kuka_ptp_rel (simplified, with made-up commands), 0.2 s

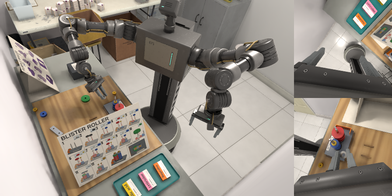R joints 105 51 -111 117 -45 19 -112, 464 -189 148, -4 57 -82, 100 7 0, 20. L joints -29 140 32 103 -70 39 137, 479 415 315, 0 0 -100, 0 -100 0, 110. Torso joints 734. Base. Camera 1083 397 1090, -60 -28 -75, -50 86 8

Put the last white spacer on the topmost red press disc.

R: PTP_REL {A1 0.96, A2 -5.08, A3 1.06, A4 2.37, A5 1.75, A6 -2.97, A7 7.22}
R: GRIP(0.0)
L: PTP_REL {A1 0.05, A2 0.01, A3 -0.03, A4 -0.08, A5 -0.05, A6 0.07, A7 -0.10}
